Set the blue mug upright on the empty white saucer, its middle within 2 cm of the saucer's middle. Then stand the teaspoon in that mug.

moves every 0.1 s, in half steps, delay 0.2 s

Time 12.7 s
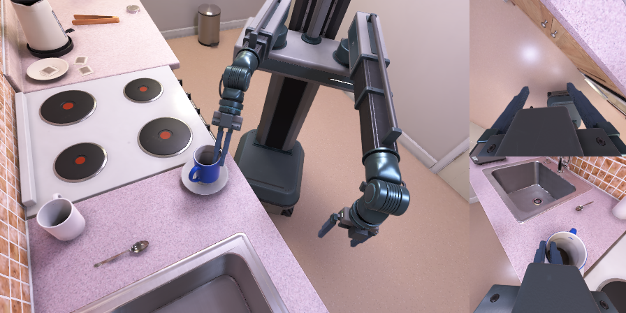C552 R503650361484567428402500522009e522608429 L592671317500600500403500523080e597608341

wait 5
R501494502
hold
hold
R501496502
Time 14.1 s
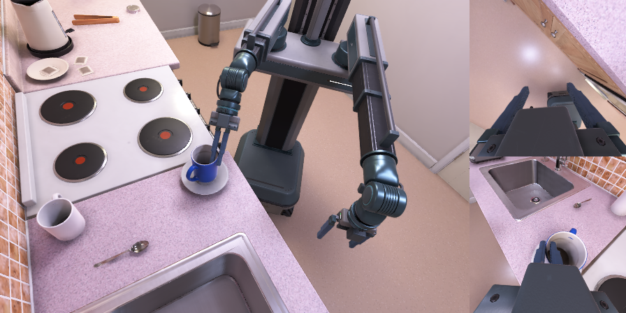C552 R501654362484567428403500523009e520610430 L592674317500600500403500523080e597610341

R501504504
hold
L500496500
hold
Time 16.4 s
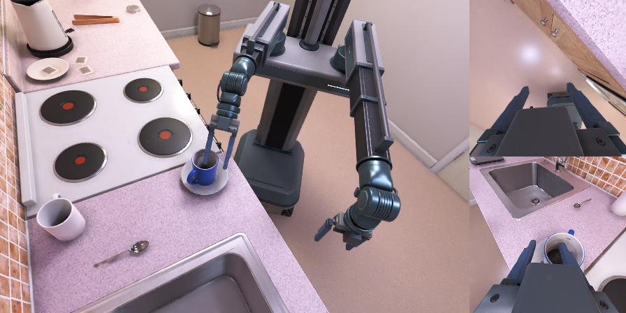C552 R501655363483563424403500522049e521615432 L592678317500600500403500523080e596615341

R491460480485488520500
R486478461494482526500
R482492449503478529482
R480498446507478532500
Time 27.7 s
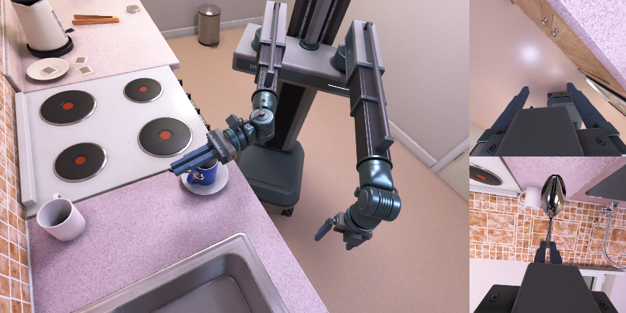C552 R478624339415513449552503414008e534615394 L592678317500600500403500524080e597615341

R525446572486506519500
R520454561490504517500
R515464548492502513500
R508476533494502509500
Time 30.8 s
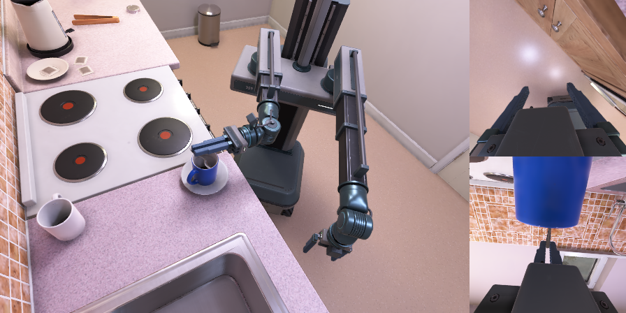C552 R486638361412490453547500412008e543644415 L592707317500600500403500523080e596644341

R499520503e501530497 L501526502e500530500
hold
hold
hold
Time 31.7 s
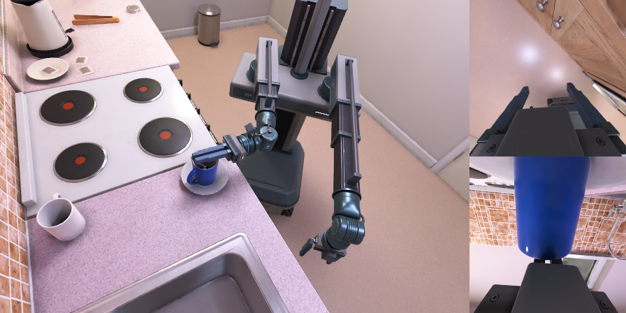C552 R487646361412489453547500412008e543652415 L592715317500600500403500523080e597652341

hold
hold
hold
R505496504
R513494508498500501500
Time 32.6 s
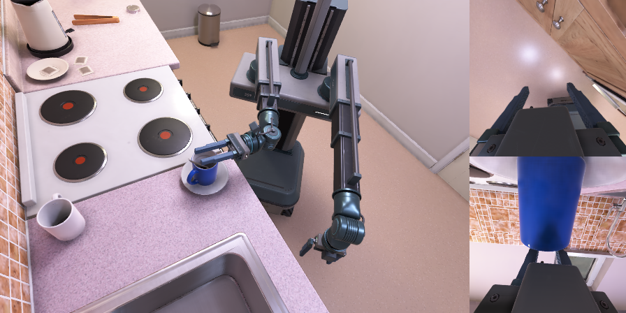C552 R490645363413487453547500412032e546652417 L592715317500600500403500523080e597652341

R569478538496498508500
R562478535496498508500
R550482531496498508500
R540484523
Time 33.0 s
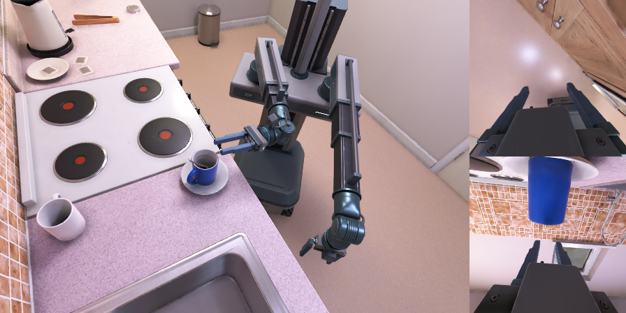C552 R504641371414481452549500413032e555652425 L592715317500600500403500523080e597652341

R528488517498498504500
R517492510
R509494506498500501500
hold
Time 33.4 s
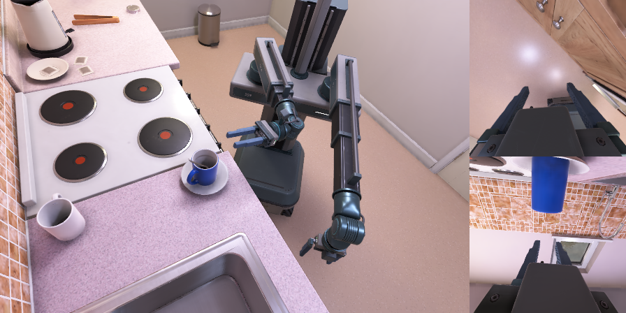C552 R512638375416477451550500413032e562652430 L592715317500600500403500524080e596652341

hold
R499498503
hold
hold
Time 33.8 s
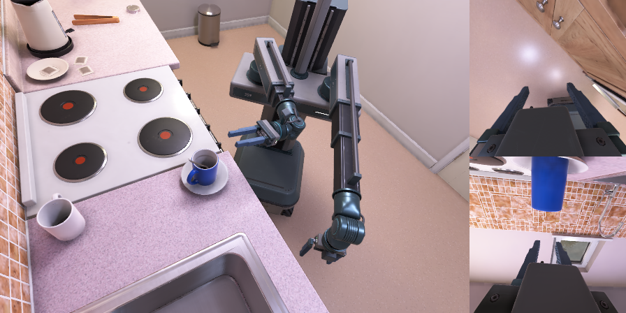C552 R513638375416477451550500413032e562652430 L592715317500600500403500523080e597652341

hold
hold
hold
hold
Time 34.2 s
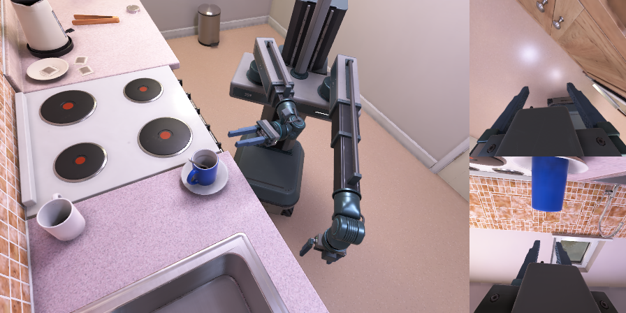C552 R513638375416477451550500413032e562652430 L592715317500600500403500523080e597652341

hold
hold
hold
hold
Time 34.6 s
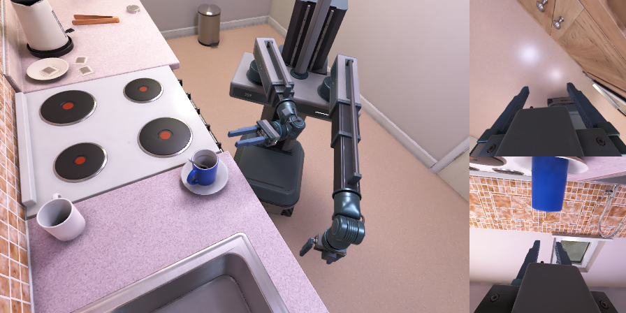C552 R513638375416477451550500413032e562652430 L592715317500600500403500523080e597652341

done
